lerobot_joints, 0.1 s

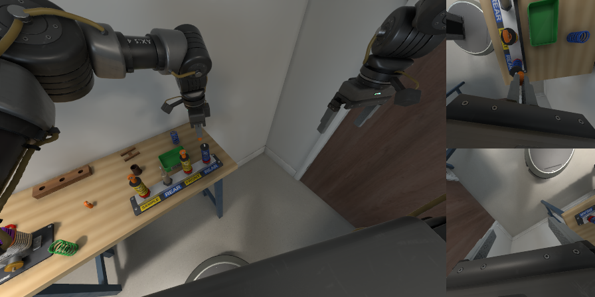R joints -10 137 18 126 -61 37 148, 374 -416 304, 0 0 -100, 0 100 0, 110. L joints 114 -11 -115 68 -71 33 78, 559 -32 191, 0 0 -100, 100 -1 0, 7. Torso joints 740. Base. Camera 126 -19 584, 64 -15 -75, -23 -97 0
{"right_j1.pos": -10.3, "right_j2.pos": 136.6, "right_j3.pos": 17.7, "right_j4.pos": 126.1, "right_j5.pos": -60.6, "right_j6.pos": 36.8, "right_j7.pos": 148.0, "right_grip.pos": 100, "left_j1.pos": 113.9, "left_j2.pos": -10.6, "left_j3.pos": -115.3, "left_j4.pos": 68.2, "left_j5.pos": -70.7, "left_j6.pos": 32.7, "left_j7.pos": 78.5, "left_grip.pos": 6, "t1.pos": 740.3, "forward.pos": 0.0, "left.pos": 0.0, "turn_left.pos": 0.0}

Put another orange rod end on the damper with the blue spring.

{"right_j1.pos": -10.3, "right_j2.pos": 136.7, "right_j3.pos": 17.8, "right_j4.pos": 126.0, "right_j5.pos": -60.6, "right_j6.pos": 36.9, "right_j7.pos": 148.1, "right_grip.pos": 100, "left_j1.pos": 113.8, "left_j2.pos": -11.5, "left_j3.pos": -114.7, "left_j4.pos": 69.1, "left_j5.pos": -70.3, "left_j6.pos": 32.1, "left_j7.pos": 88.6, "left_grip.pos": 0, "t1.pos": 739.7, "forward.pos": 0.0, "left.pos": 0.0, "turn_left.pos": 0.0}
